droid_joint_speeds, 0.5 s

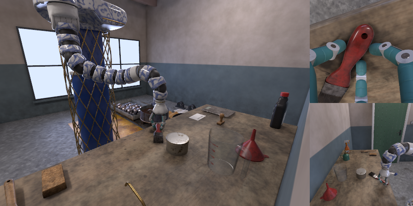R joints 6 10 -29 17 -50 -35 -29, 710 99 15, 1 0 -100, 73 68 1, 35, tips 0 -35 147, 20 11 147, -16 9 146. Torso joints 752. Camera 1288 -484 419, -70 65 -29, 68 73 1

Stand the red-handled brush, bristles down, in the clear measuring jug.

[0.00, 0.00, 0.00, 0.00, 0.00, 0.00, 0.00, 0.82, 0.000, 0.000, 0.000, -0.011, -0.006, 0.000, 0.003, 0.000, 0.000, 0.000]
